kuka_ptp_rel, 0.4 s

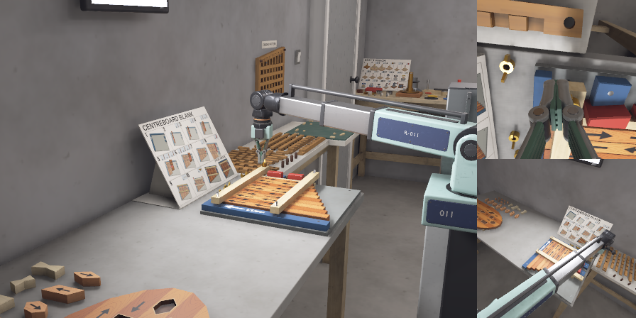R joints 108 93 161 161 0 -93 64, -190 -743 940, 0 0 -100, -14 99 0, 0. Torso joints 634. Base. Camera 1554 -31 1440, -88 -41 -26, -42 91 0

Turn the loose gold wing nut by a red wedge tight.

PTP_REL {A1 -0.32, A2 0.11, A3 -17.9, A4 -17.9, A5 -0.02, A6 -0.13, A7 0.31}
